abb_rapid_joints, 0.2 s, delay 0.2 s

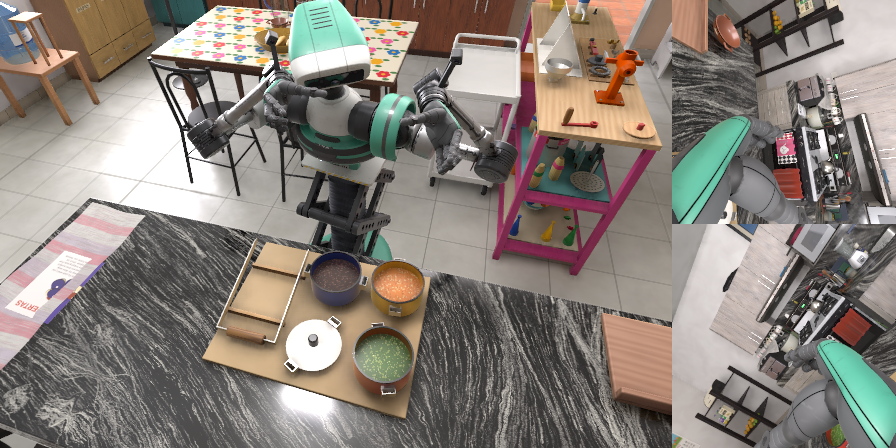R joints 97 14 -45 118 28 -72 144, 441 129 477, 25 96 12, 97 -25 2, 96, tips 15 -12 123, 21 106 124, 4 106 125, -13 107 122, -28 104 102. L joints 20 82 51 135 -124 92 -22, 417 395 446, 97 -19 13, -23 -89 39, 96, tips 15 12 123, 21 -106 124, 4 -106 125, -13 -107 122, -28 -104 102. Torso joints 202. Base. Camera 1097 555 922, -61 -33 -72, -45 89 -3
T_ROB_R: MoveAbsJ [97.1,14.2,-45.4,118.1,28.1,-72.4,143.9], vmax, fine, tool0;
T_ROB_R: g_MoveTo 96.0;
T_ROB_R: Set_thumb [14.9,-12.0,123.1];
T_ROB_R: Set_index [21.1,105.6,124.2];
T_ROB_R: Set_middle [3.9,106.3,125.3];
T_ROB_R: Set_ring [-12.6,106.7,121.6];
T_ROB_R: Set_little [-28.1,104.4,102.2];
T_ROB_L: MoveAbsJ [19.7,82.3,50.9,134.9,-124.3,91.7,-22.1], vmax, fine, tool0;
T_ROB_L: g_MoveTo 96.0;
T_ROB_L: Set_thumb [15.0,12.0,123.1];
T_ROB_L: Set_index [21.1,-105.6,124.2];
T_ROB_L: Set_middle [3.9,-106.2,125.3];
T_ROB_L: Set_ring [-12.6,-106.9,121.5];
T_ROB_L: Set_little [-28.2,-104.4,102.2];
Set_torso [202.3];
Set_base [0.0,0.0,0.0];

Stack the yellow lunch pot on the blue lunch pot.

T_ROB_R: MoveAbsJ [96.8,15.0,-44.8,119.0,28.5,-72.6,143.9], vmax, fine, tool0;
T_ROB_L: MoveAbsJ [19.9,83.4,50.9,135.2,-123.7,91.9,-21.1], vmax, fine, tool0;
Set_base [28.8,71.8,5.6];
